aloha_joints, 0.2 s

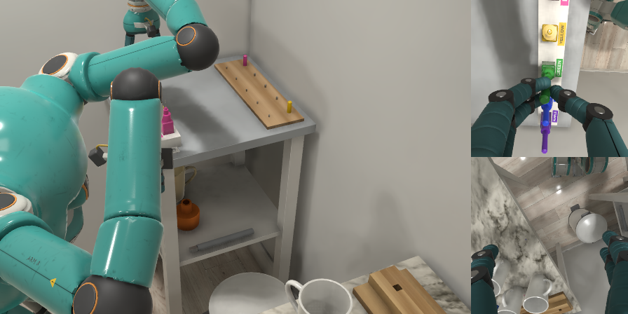R joints 123 75 -37 127 130 -115 4, 331 -184 191, 0 0 -100, 0 100 0, 126, tips 0 -75 146, 12 74 147, -12 74 147. L joints 144 15 72 133 -127 -99 -101, 244 419 152, 0 0 -100, -91 -41 0, 0, tips 0 8 145, 12 -7 146, -12 -9 147. Torso joints 311. Base. Camera 467 -889 847, 1 80 -60, 100 0 2
[2.511, 0.260, 1.263, 2.330, -2.223, -1.729, -1.768, 0.00, 0.000, 0.008, 0.145, 0.012, -0.007, 0.146, -0.012, -0.009, 0.147, 2.153, 1.302, -0.649, 2.221, 2.271, -2.005, 0.073, 1.00, 0.000, -0.075, 0.146, 0.012, 0.074, 0.147, -0.012, 0.074, 0.147, 0.311, 0.000, 0.000, 0.000]

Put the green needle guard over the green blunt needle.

[2.505, 0.260, 1.270, 2.338, -2.214, -1.724, -1.772, 0.00, 0.000, 0.002, 0.143, 0.012, -0.004, 0.145, -0.012, -0.003, 0.145, 2.153, 1.302, -0.649, 2.221, 2.271, -2.005, 0.073, 1.00, 0.000, -0.075, 0.146, 0.012, 0.074, 0.147, -0.012, 0.074, 0.147, 0.311, 0.000, 0.000, 0.000]
